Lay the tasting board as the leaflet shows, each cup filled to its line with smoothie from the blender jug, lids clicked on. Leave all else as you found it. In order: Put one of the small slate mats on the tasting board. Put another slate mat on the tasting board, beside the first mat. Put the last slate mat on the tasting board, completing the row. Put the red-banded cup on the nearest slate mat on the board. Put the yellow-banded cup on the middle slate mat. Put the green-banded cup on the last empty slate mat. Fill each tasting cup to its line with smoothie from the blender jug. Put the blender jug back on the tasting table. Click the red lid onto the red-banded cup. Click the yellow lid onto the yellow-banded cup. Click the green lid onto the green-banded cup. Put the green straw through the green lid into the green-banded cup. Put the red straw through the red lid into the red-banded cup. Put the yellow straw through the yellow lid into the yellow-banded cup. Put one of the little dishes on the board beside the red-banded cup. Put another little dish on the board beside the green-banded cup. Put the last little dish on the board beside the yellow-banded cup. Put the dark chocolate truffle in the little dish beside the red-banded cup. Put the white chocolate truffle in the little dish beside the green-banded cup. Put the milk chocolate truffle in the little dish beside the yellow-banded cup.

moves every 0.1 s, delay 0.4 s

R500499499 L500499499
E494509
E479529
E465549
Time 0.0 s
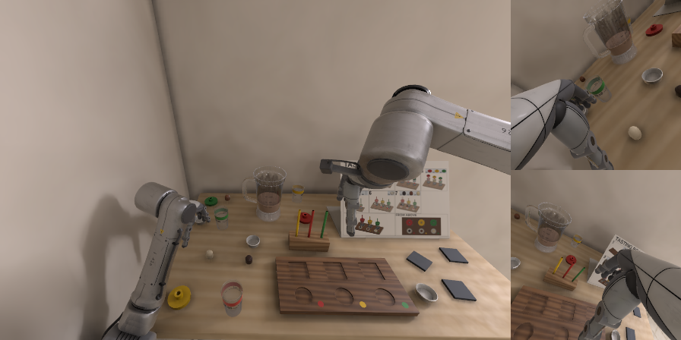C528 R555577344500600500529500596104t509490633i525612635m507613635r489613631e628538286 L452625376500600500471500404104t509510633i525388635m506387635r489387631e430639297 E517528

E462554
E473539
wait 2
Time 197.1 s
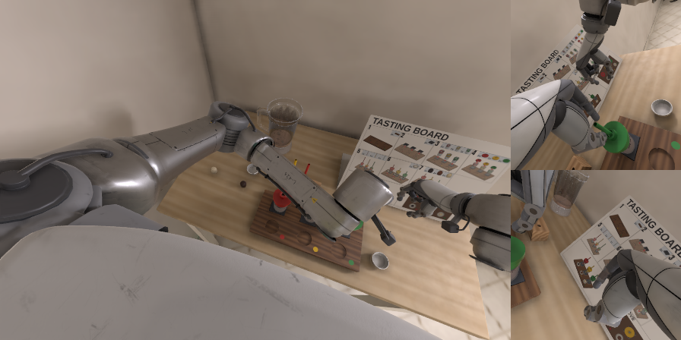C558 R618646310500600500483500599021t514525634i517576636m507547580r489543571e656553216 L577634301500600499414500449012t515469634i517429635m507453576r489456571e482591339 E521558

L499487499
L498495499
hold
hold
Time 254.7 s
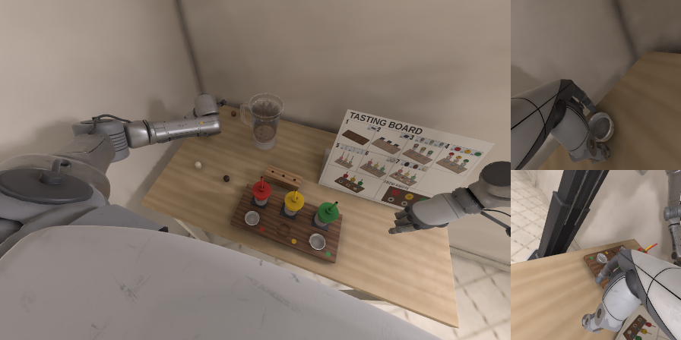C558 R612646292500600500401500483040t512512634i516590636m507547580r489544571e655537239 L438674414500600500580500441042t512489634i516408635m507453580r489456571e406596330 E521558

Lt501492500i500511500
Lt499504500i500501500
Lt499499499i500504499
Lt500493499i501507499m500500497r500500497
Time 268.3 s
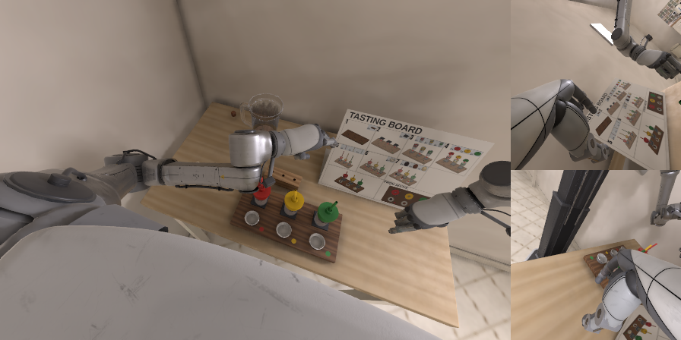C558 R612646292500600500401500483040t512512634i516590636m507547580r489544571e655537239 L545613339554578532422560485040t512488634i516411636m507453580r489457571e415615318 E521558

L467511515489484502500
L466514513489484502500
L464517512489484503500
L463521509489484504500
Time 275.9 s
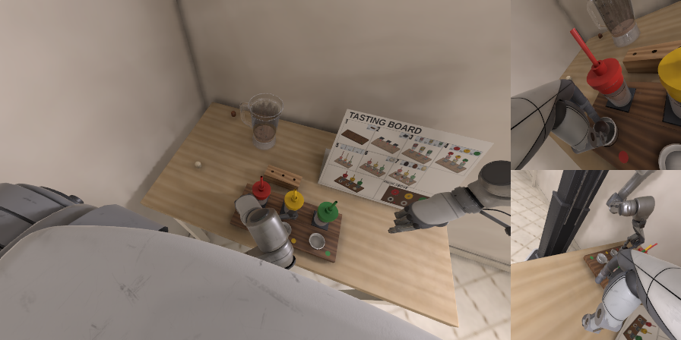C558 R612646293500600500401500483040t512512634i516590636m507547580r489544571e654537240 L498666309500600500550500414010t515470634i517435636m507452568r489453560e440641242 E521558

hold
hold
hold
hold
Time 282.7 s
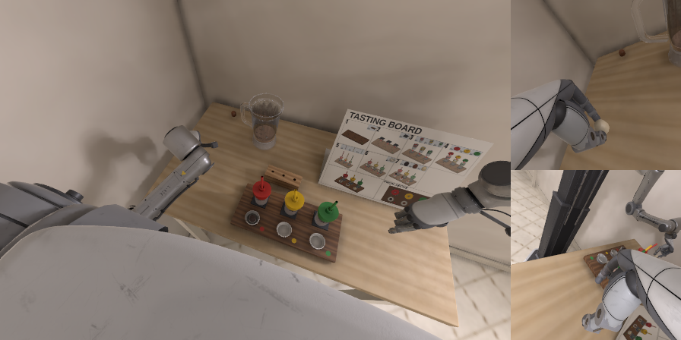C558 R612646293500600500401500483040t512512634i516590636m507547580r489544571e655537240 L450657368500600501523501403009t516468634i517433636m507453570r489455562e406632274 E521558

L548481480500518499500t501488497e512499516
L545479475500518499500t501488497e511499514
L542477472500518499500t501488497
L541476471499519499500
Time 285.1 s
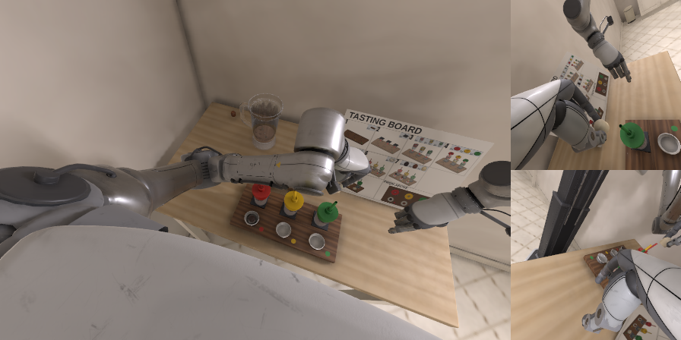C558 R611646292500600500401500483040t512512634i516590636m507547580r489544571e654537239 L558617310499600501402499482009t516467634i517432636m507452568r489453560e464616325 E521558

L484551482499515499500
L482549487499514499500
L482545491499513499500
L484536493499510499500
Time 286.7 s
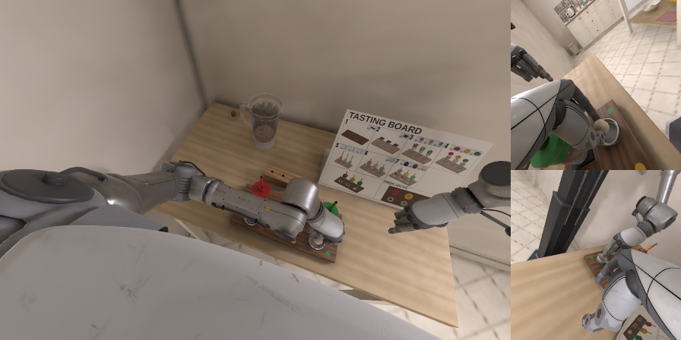C558 R611646292500600500401500483040t512512634i516590636m507547580r489544571e654537240 L553663288500600500406500534009t516467634i517432636m507452568r489453560e446624317 E521558

hold
L499498499t501494499i501506499
L499497499t500499500i500501500
L499497499t500501500i500499500
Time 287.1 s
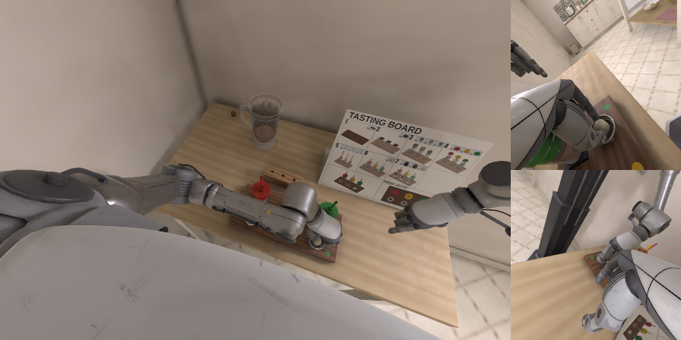C558 R611646292500600500401500483040t512512634i516590636m507547580r489544571e654537240 L553667289500600500406500534009t516467634i517432636m507452568r489453560e445625316 E521558

L498497499
Lt500501500
Li500499500
Lt499505499i499495499m500500501
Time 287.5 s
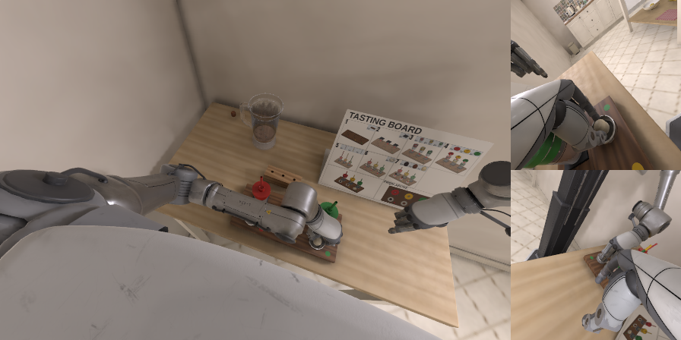C558 R611646292500600500401500483040t512512634i516590636m507547580r489544571e654537240 L553667288500600500406500534010t515468634i517432636m507452568r489453560e445625316 E521558

Lt499508499i500492499m500499504r500502505
Lt499508500i500491500m500501504
Lm500500506r500501506
Lm500500506r500501506
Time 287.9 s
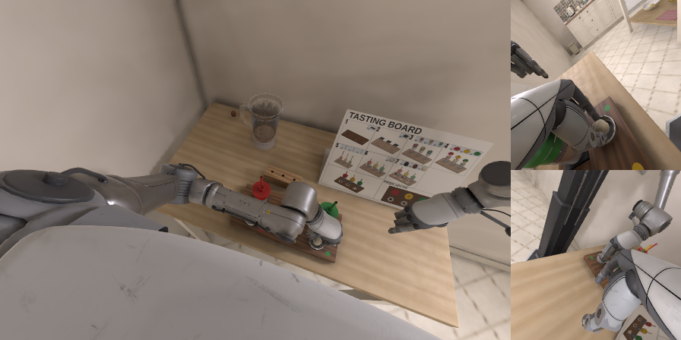C558 R611646292500600500401500483040t512512634i516590636m507547580r489544571e654537240 L553666288500600500406500534013t515470634i517430636m507452568r489453560e445624316 E521558

Li499500500m500500506r500501505
Lm500501505r500501503
L499498500
L499489500t500499500
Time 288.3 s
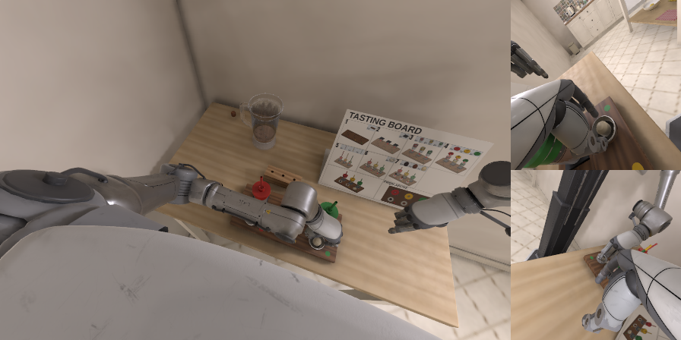C558 R611646292500600500401500483040t512512634i516590636m507547580r489544571e654537240 L553666288500600500406500534025t514478634i517421636m507452573r489455566e445624316 E521558

L500477500r500500501
L504464504
L509454509
L512449511500496500500
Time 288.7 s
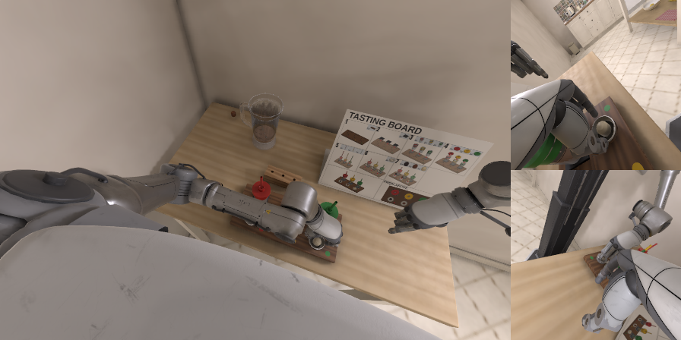C558 R611646292500600500401500483040t512512634i516590636m507547580r489544571e654537240 L553666288500600500406500534026t514479634i516420636m507453580r489456571e445624316 E521558

L512447512500492500500
L511447514500489500500
L509448517500488500500
L503453525500487500500
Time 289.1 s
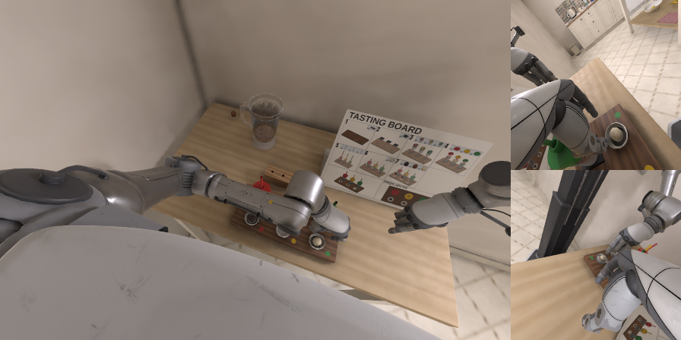C558 R612646292500600500401500483040t512512634i516590636m507547580r489544571e655537240 L555652291500600500406500534025t514478634i516420636m507453580r489456572e450620322 E521558

L496459534500487500500
L491465542500486500500
L488470545500485500500
L486472546501485501500
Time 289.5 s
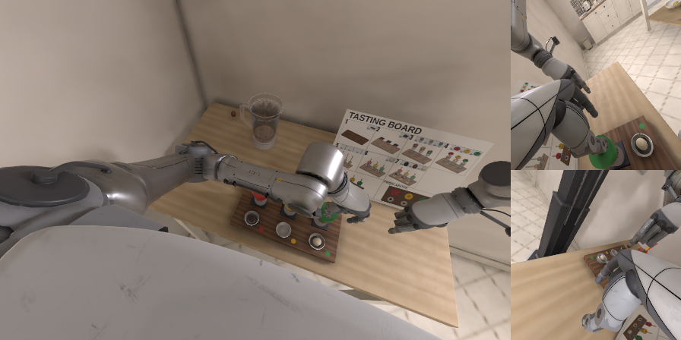C558 R611646292500600500401500483040t512512634i516590636m507547580r489544571e654537240 L560630297500600500402500519025t514478634i516420636m507453580r489456572e459613329 E521558

L486471546501485500500
L487471545501485500500
L486473546501485500500
L482479547500484500500
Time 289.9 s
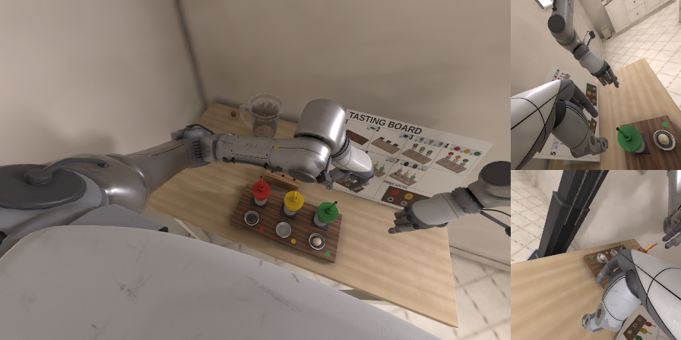C558 R611646292500600500401500483040t512512634i516590636m507547580r489544571e654537239 L558615314500600499400500499025t514478634i516420636m507453580r489456572e457606336 E521558

L476486547500484500500
L468499543501484500500
L463510538501485501500
L461517535501485501500
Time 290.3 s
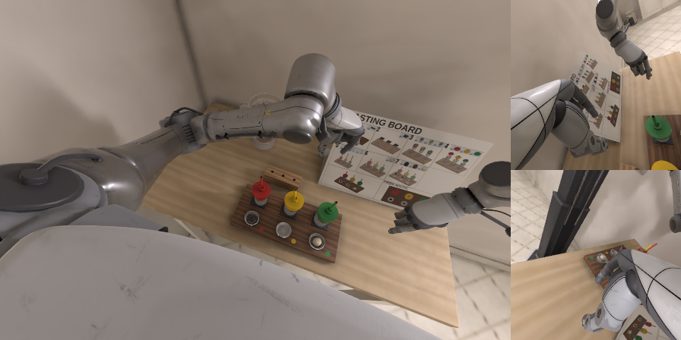C558 R611646292500600500401500483040t512512634i516590636m507547580r489544571e654537239 L552604333500600500403500477025t514478634i516420636m507453580r489456572e453598342 E521558

L460519534501485500500
L460520534501485500500
L461520534500485500500
L462518535500486500500
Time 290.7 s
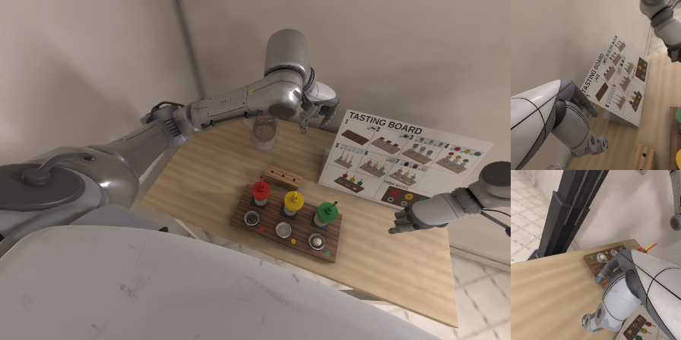C558 R611646292500600500401500483040t512512634i516590636m507547580r489544571e654537239 L540602352500600500411500455025t514478634i516420636m507453580r489456572e441597342 E521558

L462516537501487500500
L464510541501487500500
L467505544501488500500
L470500546500491501500
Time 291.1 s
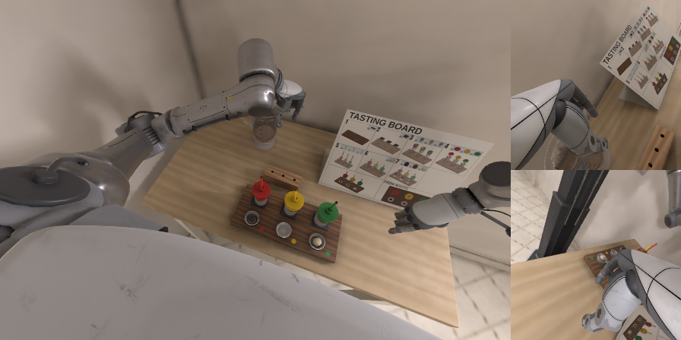C558 R612646292500600500401500483040t512512634i516590636m507547580r489544571e655537239 L524611367500600500423500437025t514478634i516420636m507453580r489456572e426600337 E521558

L472497547501494501500
L473495548501496500500
L473495547
L473494547
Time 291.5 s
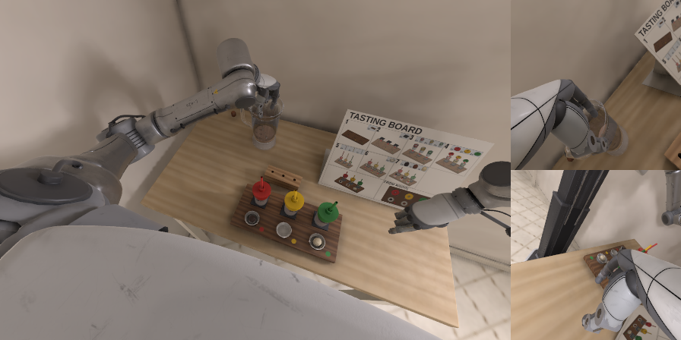C558 R612646292500600500401500483040t512512634i516590636m507547580r489544571e655537239 L509616384501600500436500423025t514478634i516420636m507453580r489456572e417600334 E521558

L473495547
L473498548
L474506545
L477521538
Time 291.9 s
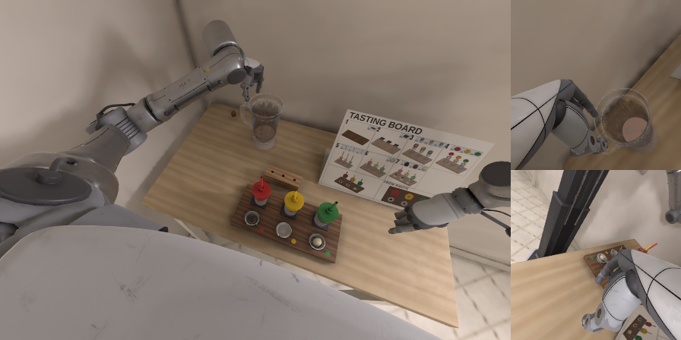C558 R612646292500600500401500483040t512512634i516590636m507547580r489544571e655537239 L497615405500600499441499419025t514478634i516420636m507453580r489456572e414593336 E521558

L481535529
L485546521
L488550516
L489552514
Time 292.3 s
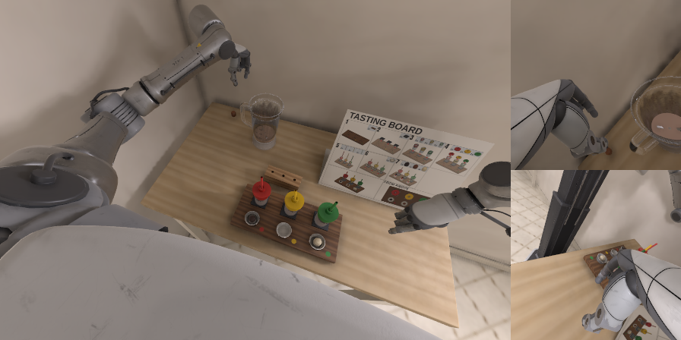C558 R612646292500600500401500483040t512512634i516590636m507547580r489544571e655537239 L486615425500600499441499419025t514478634i516420636m507453580r489456572e415587340 E521558

L489552513
L490550512
L491546511
L494536509
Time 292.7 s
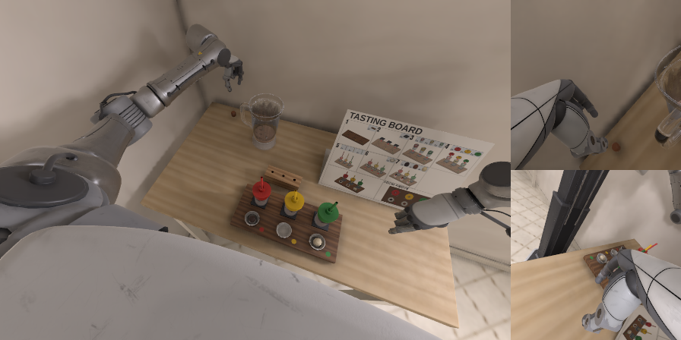C558 R612646292500600500401500483040t512512634i516590636m507547580r489544571e655537239 L479633436500600499441499419025t514478634i516420636m507453580r489456572e419590340 E521558

L495527506
L498514502
hold
hold
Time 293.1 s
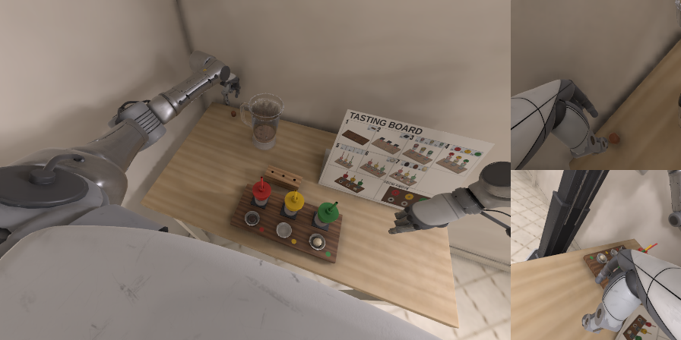C558 R612646292500600500401500483040t512512634i516590636m507547580r489544571e655537239 L474654442500600499441499419025t514478634i516420636m507453580r489456572e427594341 E521558

hold
hold
hold
L501499498
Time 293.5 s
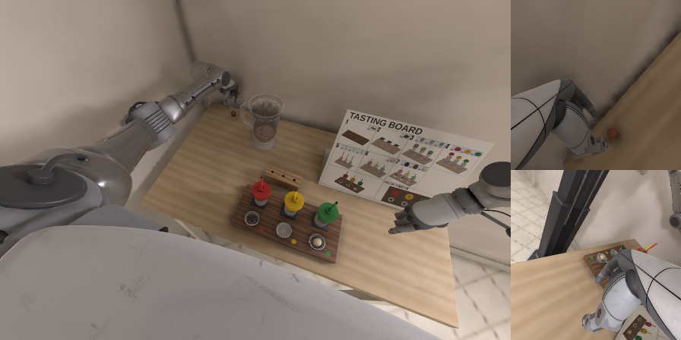C558 R612646292500600500401500483040t512512634i516590636m507547580r489544571e655537239 L472661444500600500441500419025t514478634i516420636m507453580r489456572e432595341 E521558

hold
L501498498
hold
hold
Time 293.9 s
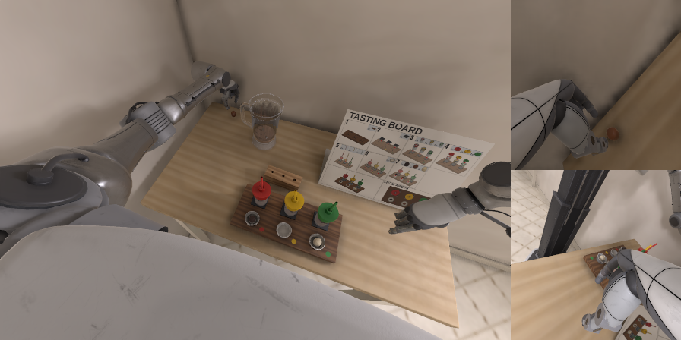C558 R612646292500600500401500483040t512512634i516590636m507547580r489544571e655537239 L472662444500600500441500419025t514478634i516420636m507453580r489456572e432595341 E521558

hold
L498508498
L497517497
L498521497
